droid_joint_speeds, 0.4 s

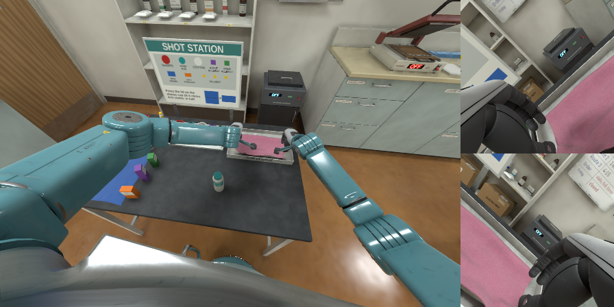R joints 44 15 -43 75 6 -53 38, 637 -122 82, 24 2 -97, 97 9 24, 27, tips 15 26 124, 21 68 125, 4 68 125. L joints 76 18 -101 74 20 -58 93, 628 96 81, 24 2 -97, -97 -9 -24, 27, tips 15 -26 124, 21 -68 126, 4 -68 125. Torso joints 358. Base. Camera 125 17 608, 61 14 -78, 22 -98 0

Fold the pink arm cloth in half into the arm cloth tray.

[0.14, 0.07, 0.02, 0.26, 0.26, -0.46, -0.08, 0.69, 0.000, -0.002, 0.000, 0.000, 0.002, 0.000, 0.000, 0.005, 0.000, 0.18, 0.13, 0.13, 0.31, 0.38, -0.23, -0.23, 0.68, 0.000, 0.002, 0.000, 0.000, -0.002, 0.000, 0.000, -0.003, 0.000, 0.000, 0.000, 0.000, 0.000]
